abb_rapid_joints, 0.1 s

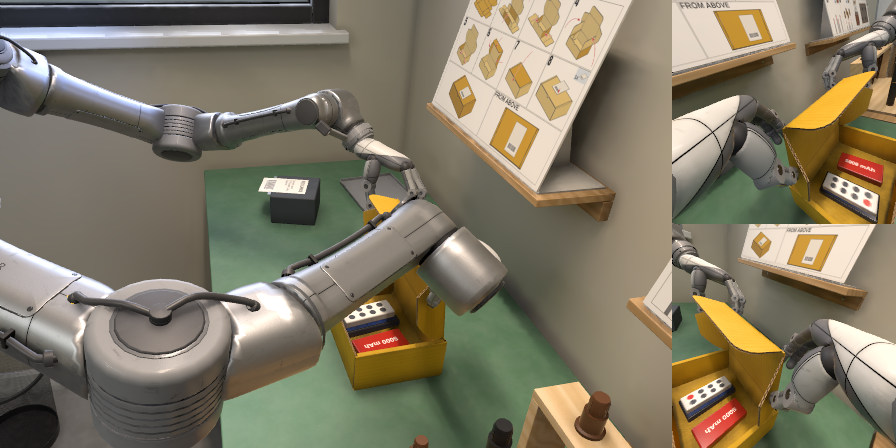R joints 65 51 -62 77 108 -37 -5, 788 -161 989, -5 46 -88, 81 54 23, 44, tips 14 20 134, 25 80 135, 6 81 135, -11 81 132. L joints 50 30 -30 83 65 -57 14, 780 72 989, -3 -46 -89, -85 48 -23, 44, tips 14 -21 134, 25 -81 136, 7 -81 135, -11 -81 131. Torso joints 752. Base. Camera 456 -781 1495, 21 84 -51, 97 -23 3
T_ROB_R: MoveAbsJ [65.3,50.9,-61.5,77.2,107.9,-37.2,-4.7], vmax, fine, tool0;
T_ROB_R: g_MoveTo 44.3;
T_ROB_R: Set_thumb [13.5,20.0,134.3];
T_ROB_R: Set_index [24.6,80.5,135.2];
T_ROB_R: Set_middle [6.0,80.5,135.1];
T_ROB_R: Set_ring [-11.0,81.3,131.6];
T_ROB_L: MoveAbsJ [50.1,29.7,-29.9,83.4,65.2,-57.4,13.7], vmax, fine, tool0;
T_ROB_L: g_MoveTo 44.2;
T_ROB_L: Set_thumb [13.6,-20.6,134.3];
T_ROB_L: Set_index [24.9,-80.7,135.7];
T_ROB_L: Set_middle [6.9,-81.2,135.2];
T_ROB_L: Set_ring [-11.1,-81.5,131.0];
Set_torso [751.7];
Set_base [0.0,0.0,0.0];

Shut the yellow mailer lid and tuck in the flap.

T_ROB_R: MoveAbsJ [64.3,52.3,-63.4,82.7,103.7,-31.6,-1.0], vmax, fine, tool0;
T_ROB_R: g_MoveTo 44.0;
T_ROB_R: Set_thumb [14.1,20.8,133.7];
T_ROB_R: Set_index [24.6,80.6,135.2];
T_ROB_R: Set_middle [6.0,80.7,135.2];
T_ROB_R: Set_ring [-11.0,81.2,131.5];
T_ROB_L: MoveAbsJ [47.9,28.9,-30.6,86.9,61.1,-55.2,15.2], vmax, fine, tool0;
T_ROB_L: g_MoveTo 44.3;
T_ROB_L: Set_thumb [13.5,-20.9,134.2];
T_ROB_L: Set_ring [-11.1,-81.4,131.0];
